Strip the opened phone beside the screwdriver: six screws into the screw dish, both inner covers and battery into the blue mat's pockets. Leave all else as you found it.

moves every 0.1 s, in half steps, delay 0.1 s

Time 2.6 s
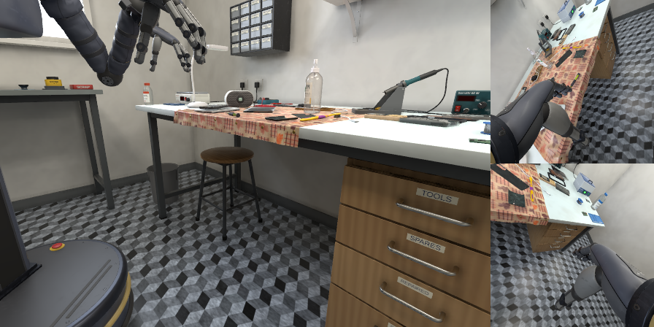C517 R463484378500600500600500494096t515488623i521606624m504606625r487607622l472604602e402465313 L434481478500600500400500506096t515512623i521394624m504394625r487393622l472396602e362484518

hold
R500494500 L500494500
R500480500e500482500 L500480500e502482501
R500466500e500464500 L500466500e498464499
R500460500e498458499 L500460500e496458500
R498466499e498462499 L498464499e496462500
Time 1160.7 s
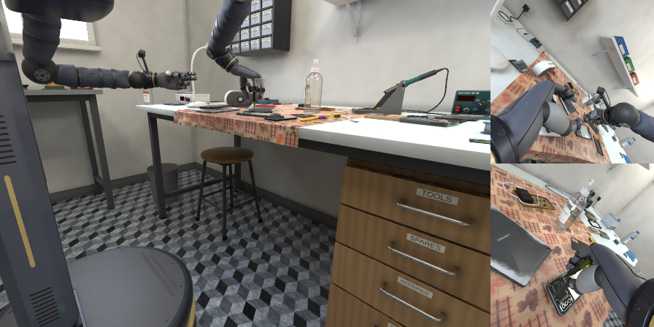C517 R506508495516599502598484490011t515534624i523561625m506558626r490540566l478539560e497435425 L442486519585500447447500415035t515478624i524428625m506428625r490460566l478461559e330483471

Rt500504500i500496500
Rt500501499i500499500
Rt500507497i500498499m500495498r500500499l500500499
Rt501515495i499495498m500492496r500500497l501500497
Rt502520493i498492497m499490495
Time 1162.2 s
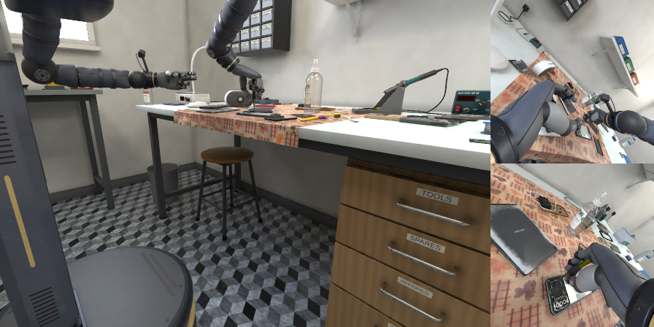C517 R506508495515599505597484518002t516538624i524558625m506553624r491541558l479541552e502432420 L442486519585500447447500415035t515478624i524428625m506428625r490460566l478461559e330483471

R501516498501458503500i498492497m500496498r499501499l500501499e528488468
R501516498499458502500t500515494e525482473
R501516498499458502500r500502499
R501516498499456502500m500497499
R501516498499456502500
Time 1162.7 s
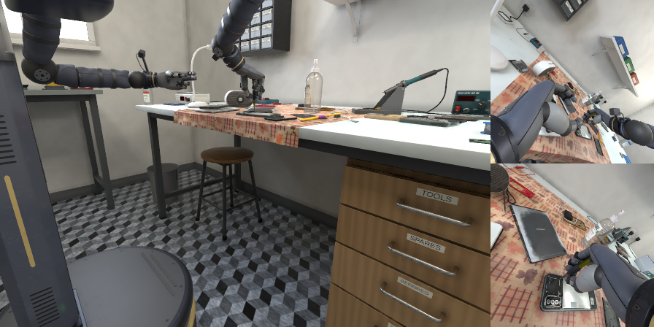C517 R507508494512599511583484553002t516538624i524558625m506553624r490542556l478542551e510427412 L442486519585500447447500415035t515478624i524428625m506428625r490460566l478461559e330483471

R499516497501456503500
R499516497501456503500e517486473
R501516498499456502500e514484478
R501516498499456502500
R499516497499456502500
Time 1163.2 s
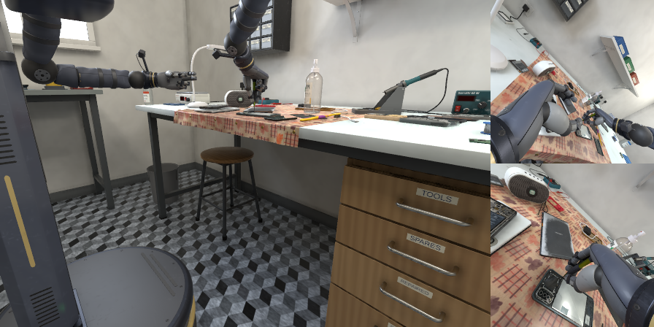C517 R507508494507599514555484582002t516538624i524558625m506553625r490543556l478542551e515422404 L442486519585500447447500415035t515478624i524428625m506428625r490460566l478461559e330483471

R499516497499458502500
R501516498499458502500
R501516498499456502500
R501516498499456502500
R500516500499456502500t499515495
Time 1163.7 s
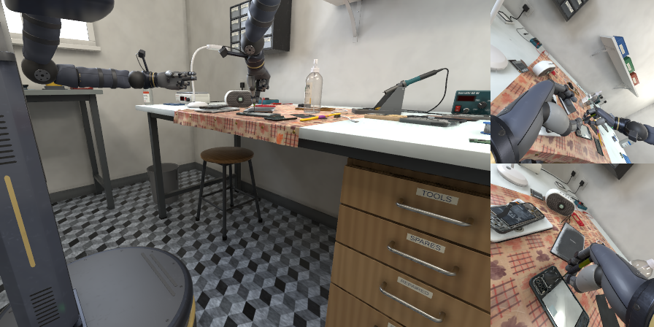C517 R507508494501599516519484597002t516538624i524558625m506553625r490543556l478542551e518417400 L442486519585500447447500415035t515478624i524428625m506428625r490460566l478461559e330483471

R498516499498456503500
R498516499498456503500
R500516500499458502500
R498516499499460502500t499513495i499493497m500498499
R498516499499462502500t499512495m500499499e490516520 Le501500498
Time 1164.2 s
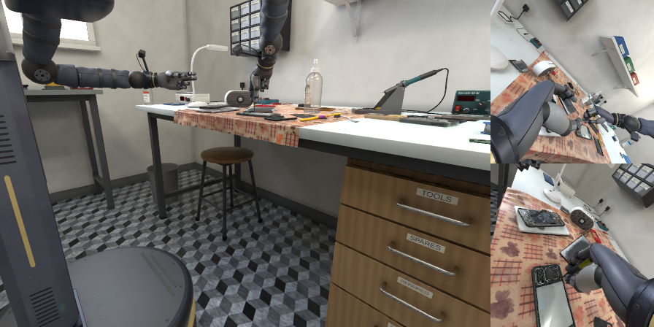C517 R508508494495599515480484597002t515538624i524558625m506553625r490543556l478542551e515411406 L442486519585500447447500415035t515478624i524428625m506428625r490460566l478461559e330483471

R498516499499466502500t499511496i499494498m500499500e492524512
R498516499497470501500t499513495i498494498e492526512
R498516499497474501500t500517493i498492497m500496498e495532508
R498516499499478502500t501517494e496532507
R499516497499482502500i498491497e495526504
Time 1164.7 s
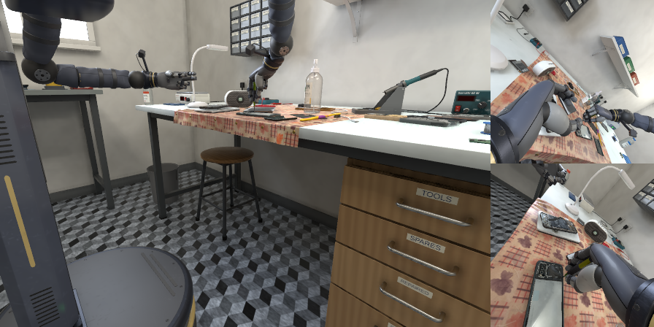C517 R508508494491599512453485587002t514538624i524557625m506553625r490543556l478542551e513414410 L442486520585500447447500415035t515478624i524428625m506428625r490460566l478461559e330483471

R498516496499488502500e497522505
Re499518502
R497516498498498499500
Rt501514495i498492497m500496499
Rm500497499
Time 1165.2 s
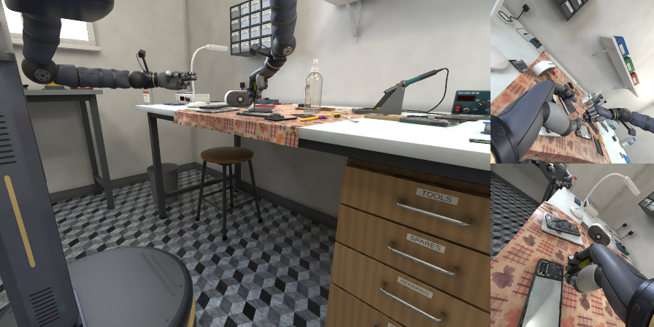C517 R508508494490599512447484584002t514538624i524557625m506553625r490543556l478542551e513417410 L442486519585500447447500415035t515478624i524428625m506428625r490460566l478461559e330483471

Rt501513495
Rt501512496i498493497m500498499
Rt501507498i499496499m500499500
Rt500501500i500499500m500499500
Rt500499500i500501500m500501500
Rt500498500i500503500m500503500
Rt500497500i500504500m500505500
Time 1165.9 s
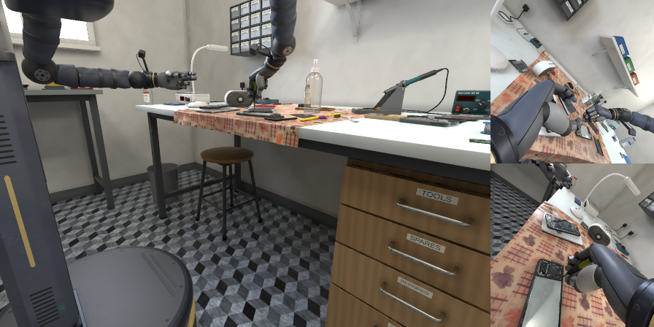C517 R508508494490599512447484584004t514537624i524558625m506553625r490543556l478542551e513417410 L442486519585500447447500415035t515478624i524428625m506428625r490460566l478461559e330483471

Rt500493500i500507500m500511501r500499502l500499501
Rt501492500i500506500m500513500r500498504l501498503
Rt501494500i500503500m501508500r500499503l501498505
Rm501503500r500499506l500499503
Rm500499500
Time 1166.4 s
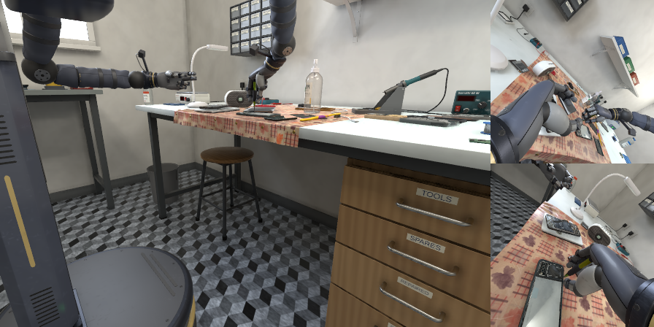C517 R508508494490599512447484584023t515528624i524566625m506567625r490541559l479540554e513417410 L442486519585500447447500415035t515478624i524428625m506428625r490460566l478461559e330483471

R499516497497508501500m500499500r500500504l500500502
R498516496499526502500r500500502e512502477
R497516493500548500500r500500502e520494465
R497516493500566500500l500500502
R496516495499578502500
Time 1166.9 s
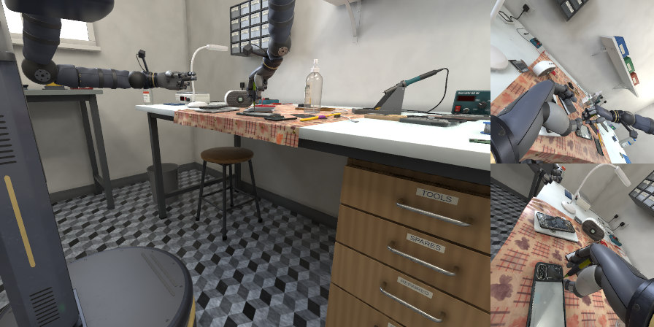C517 R507508494492599514465484592023t515528624i524566625m506566625r490541565l478540557e515415406 L442486520585500447447500415035t515478624i524428625m506428625r490460566l478461559e330483471

R495516497497582501500r500499501
R494516498497582501500l501500501e502524494
R495516497497584501500e498550499
R497516493497584501500e489552514
R498516496497582501500e476546537
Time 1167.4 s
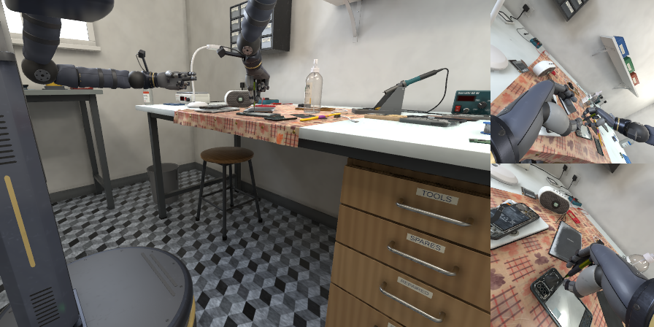C517 R507508495503599516539484591023t515528624i524566625m506566625r490540566l479539559e516416403 L441486520585500447447500415035t515478624i524428625m506428625r490460566l478461559e330483471

R496516502498582499500e466552549
R496516502498584499500e460564548
R497516501497584501500e450558556
R498516499496584502500e441546562
R497516501497576501500e439540558
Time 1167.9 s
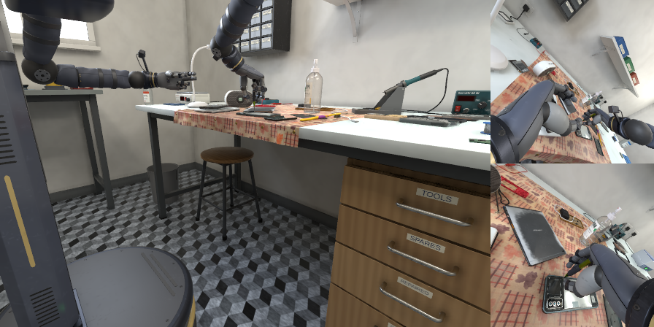C517 R507508495514599510592484537023t515528624i524566625m506566625r490540566l479539559e507429415 L442486520585500447447500415035t515478624i524428625m506428625r490460566l478461559e330483471

R497516501497560501500e446532546
R498516499499542502500e461522532
R499516497499520502500e480516513
Re492510505
hold
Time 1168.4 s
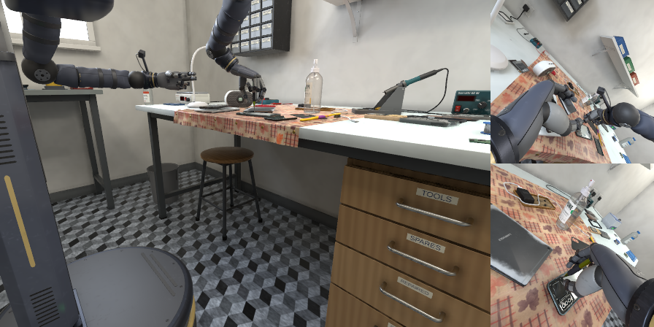C517 R506508495516599502598484490023t515528624i524566625m506566625r490540566l479539559e497435425 L441486520585500447447500415035t515478624i524428625m506428625r490460566l478461559e330483471

hold
hold
hold
hold
Rt500505500i500495500m500495500
hold
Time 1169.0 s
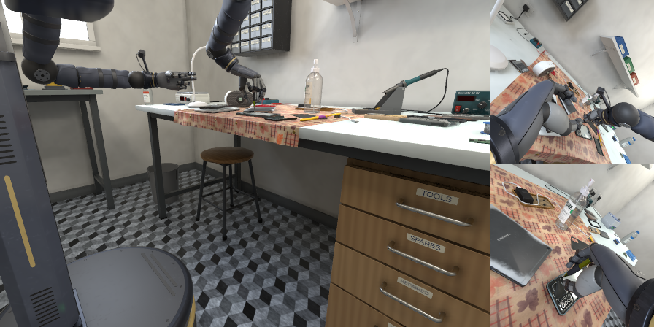C517 R506508495516599502598484490023t515528624i524566625m506566625r490540566l479539559e496435425 L442486519585500447447500415035t515478624i524428625m506428625r490460566l478461559e330483471

Ri500495500m500495500
Rt500504500i500495500m500495500
Rt500504500i500495500m500495500
Rt500504500i500496500m500496500
Rt500501500i500499500m500499500
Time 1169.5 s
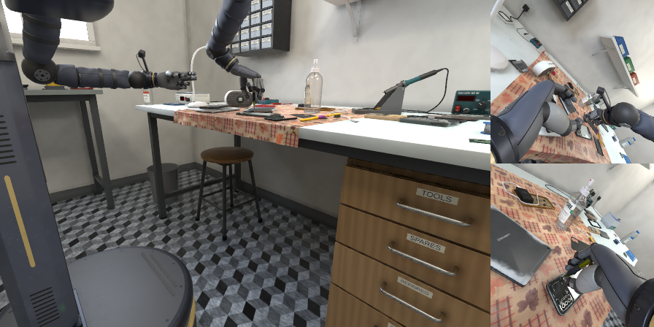C517 R506508495516599502598484490008t515535624i524558626m506557625r490540566l479539559e496435425 L442486519585500447447500415035t515478624i524428625m506428625r490460566l478461559e330483471

Rt500505498i499497498m500498498r500500499
Rt501512495i498493497m499495497r500500497l500500498
Rt502518493i498490496m499492496
R500516500499498502500r500500497l501500497
R500516500499494502500i498490497r500500497
R500516500499488502500r500500497l501501498
R500516500499482502500t502517494i497490496r500500497l500500498
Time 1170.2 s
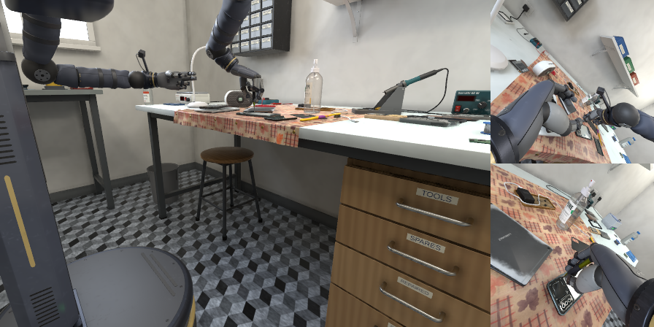C517 R506508495516599502598484492003t515538623i524557625m506554624r490540562l479539556e497435425 L441486519585500447447500415035t515478624i524428625m506428625r490460566l478461559e330483471

R501516498499478502500i498489496m500494498r500500497l500500498
R499516497499474502500
R499518497499470502500r500501497l500501498
R501518498499466502500
R502516497499464502500e525486476
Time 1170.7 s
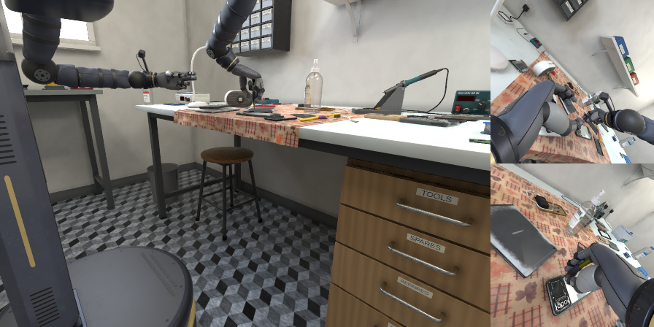C517 R506508495516599505598484513002t514538624i525556625m506554624r490540559l479540553e502433421 L441486519585500447447500415035t515478624i524428625m506428625r490460566l478461559e330483471

R502516497499462502500t503516494i497492496r499501499l500501499
R500518496499460502500
R500518496499460502500t503515495i497492497m500495498r500502499l500501499
R502516497499460502500t502516494
R502516497499460502500t502517494m500494497e521488471
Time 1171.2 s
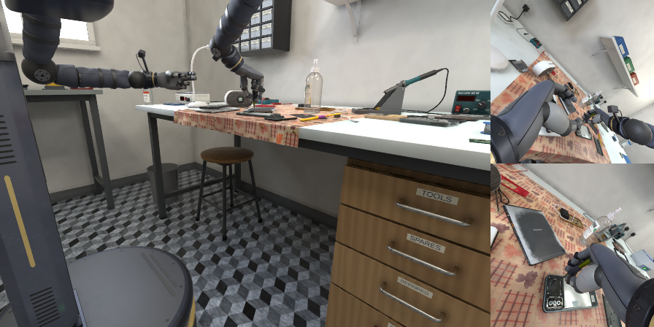C517 R506508495513599510587484547002t515538624i524556625m506554624r490541557l478542551e509428413 L441486519585500447447500415035t515478624i524428625m506428625r490460566l478461559e330483471

R502518497499460502500i498490496e519484474
R502518497499460502500t501516494m500495497
R502516497499460502500t501515494i498491497m500496498
R502518497499460502500t501514495i498492497
R502518497499458502500
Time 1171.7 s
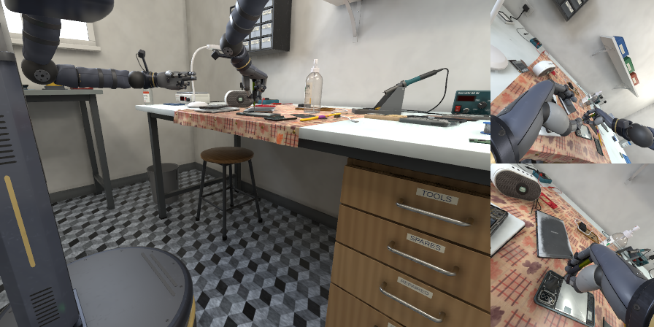C517 R507508494509599514564484575002t516538624i524556625m506553624r490542556l478542551e515423405 L441486519585500447447500415035t515478624i524428625m506428625r490460566l478461559e330483471

R502518497499458502500
R502518497499460502500e506486490
R502518497499460502500e504484493
R501518498497460501500t499513495m500498499
R501516498497460501500
